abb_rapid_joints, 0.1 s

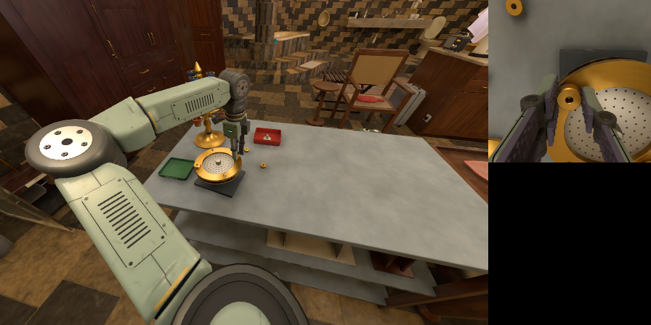R joints -53 111 84 101 68 92 -114, 713 -2 121, 0 0 -100, -91 42 0, 23. Torso joints 590. Base. Head -3 44. Camera 238 -4 524, 72 -4 -69, -5 -100 0
MoveAbsJ [-53.5,111.3,83.9,100.9,67.8,91.8,-114.3], vmax, fine, tool0;
g_MoveTo 22.8;
Set_torso [590.3];
Set_base [0.0,0.0,0.0];
Set_head [-3.1,43.9];

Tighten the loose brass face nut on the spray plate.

MoveAbsJ [-53.0,108.8,81.9,100.7,69.9,94.2,-91.4], vmax, fine, tool0;
g_MoveTo 0.0;
Set_head [-3.2,43.9];
